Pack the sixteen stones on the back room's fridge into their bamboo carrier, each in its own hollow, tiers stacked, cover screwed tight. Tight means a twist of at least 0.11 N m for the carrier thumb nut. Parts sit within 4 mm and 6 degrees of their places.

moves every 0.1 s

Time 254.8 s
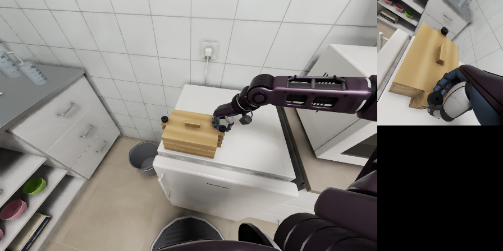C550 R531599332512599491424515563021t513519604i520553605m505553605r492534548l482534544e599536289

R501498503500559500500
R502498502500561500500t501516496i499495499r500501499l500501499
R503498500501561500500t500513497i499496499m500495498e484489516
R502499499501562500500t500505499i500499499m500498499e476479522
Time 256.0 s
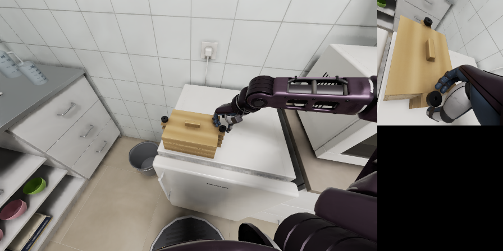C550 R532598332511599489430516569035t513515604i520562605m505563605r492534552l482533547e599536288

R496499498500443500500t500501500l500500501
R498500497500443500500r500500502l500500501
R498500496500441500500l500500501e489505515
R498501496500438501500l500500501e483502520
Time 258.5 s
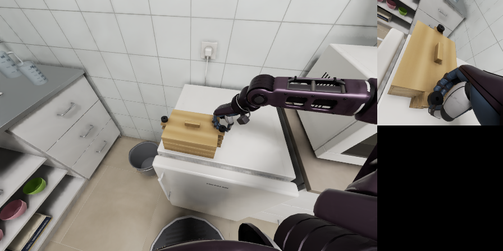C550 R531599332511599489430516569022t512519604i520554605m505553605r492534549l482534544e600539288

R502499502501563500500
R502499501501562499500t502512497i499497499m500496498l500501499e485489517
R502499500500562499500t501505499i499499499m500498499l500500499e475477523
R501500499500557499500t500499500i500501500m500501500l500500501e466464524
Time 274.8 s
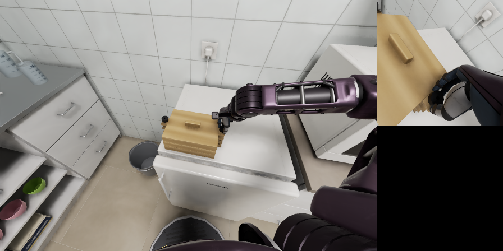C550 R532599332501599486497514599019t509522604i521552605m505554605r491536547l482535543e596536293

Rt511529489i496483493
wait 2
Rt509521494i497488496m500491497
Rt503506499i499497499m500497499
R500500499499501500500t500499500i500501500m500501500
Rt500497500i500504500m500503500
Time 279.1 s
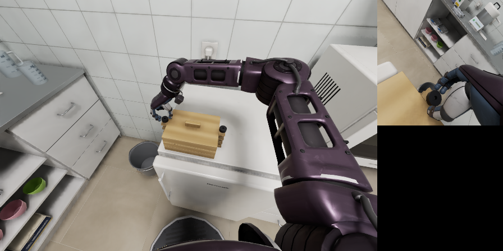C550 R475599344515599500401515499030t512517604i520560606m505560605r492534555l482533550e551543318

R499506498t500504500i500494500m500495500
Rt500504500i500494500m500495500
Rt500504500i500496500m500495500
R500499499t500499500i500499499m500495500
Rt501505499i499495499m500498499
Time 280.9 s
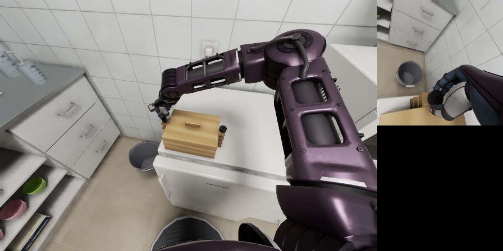C550 R476600344509599488443515581020t510521604i521554605m504554604r492535548l482534544e548530316

R500499499500535500500t507522493i497488496m500492497r500501499l500501499e482491499
R500499499500531500500t508525491i497486495m500491496
R499499498500526500500t509528490i497485495m500490496
R499499499500519499500r499501499
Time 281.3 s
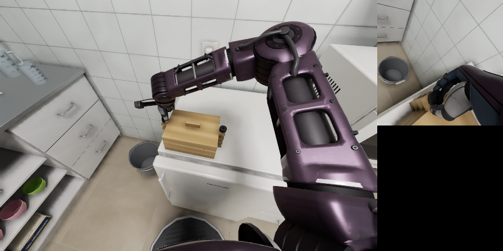C550 R476600344503599486478515596019t509522604i520554605m505553604r492535547l482535543e542527316

R499499499500510499500t510527490
Rt511527489
hold
Rt512527489m499489495
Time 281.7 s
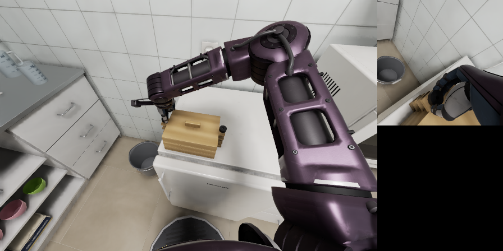C550 R476600344502599486491515598019t508522604i521554606m505554605r491536547l482535543e540527316

R499500499500502500500
R499499499500513500500
R500499499500524500500t513527489i497484494m500490496
R499499499500528500500e481498499
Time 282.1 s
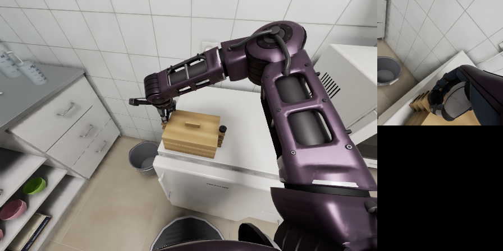C550 R476600344499599486506514599019t509522604i521554606m504553604r491536547l482535543e538527316

R499499499500527500500e479492496
R499499499500524499500e478488494
R499500499500520499500t514528489
R499500499500512500500
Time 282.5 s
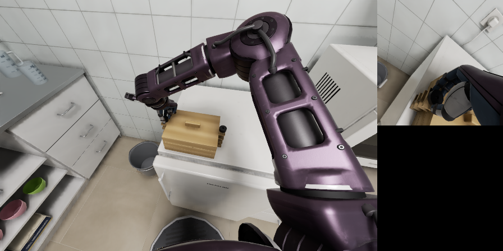C550 R476600344495599487537514592019t509522604i521554606m504553604r491536547l482535543e530524314

R499499499500506500500
hold
hold
Rt512522493i497487496m500493497
Rt504507499i499496499m500497499
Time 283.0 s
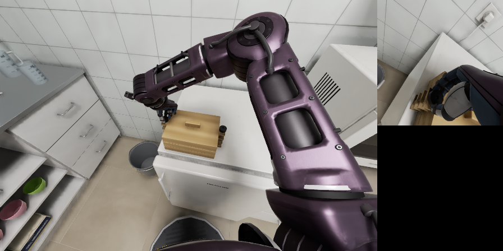C550 R476600344494599487542514590019t509522604i522554606m504553604r491536547l482535543e529524314

Rt500499500i500501500m500501500
R498500499499500500500t500497500i500503500m500503500
Rt501495500i500505500m500505500
R499500499t504491500i499512499m500511500r500499503l500499503
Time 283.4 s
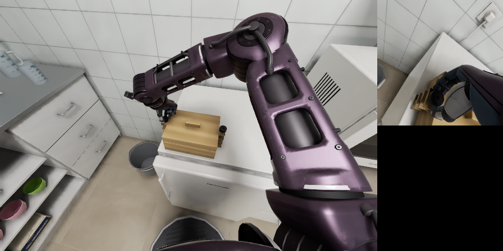C550 R476600344494599487541515590027t508518604i522558606m504558605r491536547l482535543e529524314

Rt504493500i498509499m501511500
Rt503497500i498505499m501506500r500498506l501498505
Ri499500500m501501500r500499503l500500503
Rm500499501
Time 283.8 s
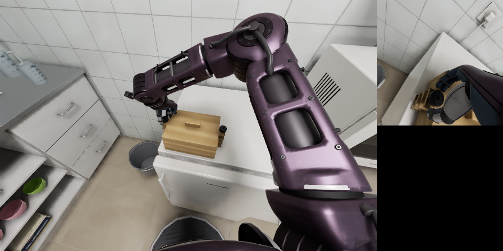C550 R476600344494599486542515590040t512513604i520565605m505565605r491534552l481534547e529524314

R500497499r500500502l500500501
R500487498501498500500t501501500r500500503
R500474495502493499500t501494500i500507500m500506500r500500502l501500501e505479492
R500463489504478499500t501490500i500511500m500511499r500500502l501500501e515468487
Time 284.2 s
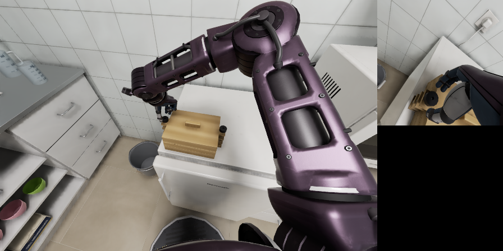C550 R476593343495599488535513593045t513511604i520568605m505568606r491534554l482534548e531521313

R501456483506464498500e528466485
R502455479508456499500m500505500e539471485
R503459478508456500500l500499501e543478485
R503470478506465501500
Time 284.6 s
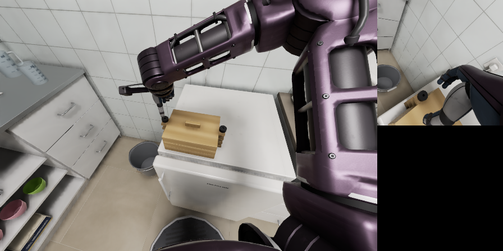C550 R477576335501600498478502597059t513503604i520575605m505576605r491534555l482533550e544509307

R502481480504477501500
R501492487502489500500
R499497495
hold
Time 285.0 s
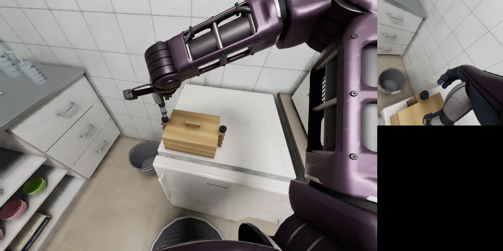C550 R478573331500600501464499593060t513503604i520575605m505575605r491534555l482533550e551507305

R499500500
hold
hold
hold
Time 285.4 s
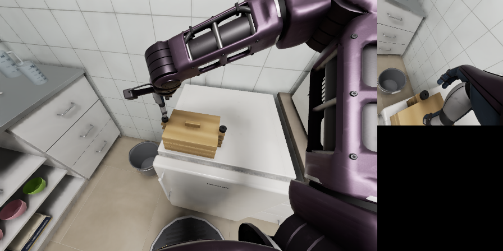C550 R478573331500600501464500593060t513503604i520575605m505575605r491534555l482533550e551507305

hold
hold
hold
hold
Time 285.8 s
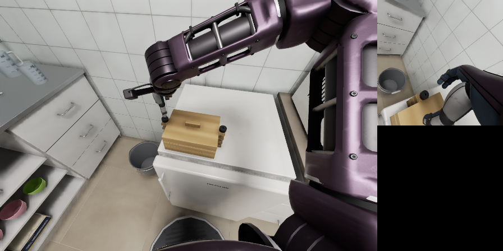C550 R478573331500600501464500593060t513503604i520575605m505575605r491534555l482533550e551507305

done
